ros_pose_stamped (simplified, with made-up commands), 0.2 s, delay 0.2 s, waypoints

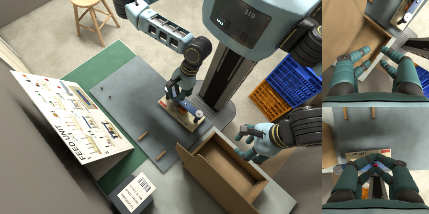R 383 6 147, 29 -1 -96, -3 -100 0, 0, tips 19 -5 131, 19 6 131, -19 5 131, -19 -6 132. L 396 292 247, 13 -20 -97, -82 -57 1, 21, tips 19 18 131, 19 -19 131, -19 -18 131, -19 18 131. Base. Camera 673 217 847, -28 -28 -92, -73 69 1
right_pose: {position: {x: 0.3834, y: 0.0058, z: 0.1475}, orientation: {x: 0.989, y: -0.016, z: 0.148, w: 0.004}}
right_gripper: {position: 0.0000}
right_thumb: {thumb_x: 0.0189, thumb_y: -0.0048, thumb_z: 0.1306}
right_index: {index_x: 0.0186, index_y: 0.0061, index_z: 0.1310}
right_middle: {middle_x: -0.0186, middle_y: 0.0052, middle_z: 0.1314}
right_ring: {ring_x: -0.0186, ring_y: -0.0056, ring_z: 0.1316}
left_pose: {position: {x: 0.3959, y: 0.2925, z: 0.2474}, orientation: {x: 0.881, y: -0.457, z: 0.107, w: 0.059}}
left_gripper: {position: 0.0208}
left_thumb: {thumb_x: 0.0186, thumb_y: 0.0184, thumb_z: 0.1311}
left_index: {index_x: 0.0186, index_y: -0.0186, index_z: 0.1310}
left_middle: {middle_x: -0.0186, middle_y: -0.0185, middle_z: 0.1307}
left_ring: {ring_x: -0.0186, ring_y: 0.0183, ring_z: 0.1310}
base: {forward: 0.0000, left: 0.0000, turn_left: 0.000}

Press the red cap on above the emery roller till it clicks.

right_pose: {position: {x: 0.3868, y: 0.0057, z: 0.1327}, orientation: {x: 0.989, y: -0.016, z: 0.148, w: 0.004}}
right_thumb: {thumb_x: 0.0190, thumb_y: -0.0005, thumb_z: 0.1281}
right_index: {index_x: 0.0186, index_y: -0.0012, index_z: 0.1268}
right_middle: {middle_x: -0.0186, middle_y: -0.0033, middle_z: 0.1261}
right_ring: {ring_x: -0.0186, ring_y: 0.0034, ring_z: 0.1264}
left_pose: {position: {x: 0.3958, y: 0.2919, z: 0.2476}, orientation: {x: 0.881, y: -0.457, z: 0.107, w: 0.059}}
left_gripper: {position: 0.0205}
left_thumb: {thumb_x: 0.0185, thumb_y: 0.0182, thumb_z: 0.1313}
left_index: {index_x: 0.0186, index_y: -0.0180, index_z: 0.1309}
left_middle: {middle_x: -0.0186, middle_y: -0.0189, middle_z: 0.1309}
left_ring: {ring_x: -0.0186, ring_y: 0.0183, ring_z: 0.1311}
base: {forward: -0.0001, left: -0.0003, turn_left: 0.000}
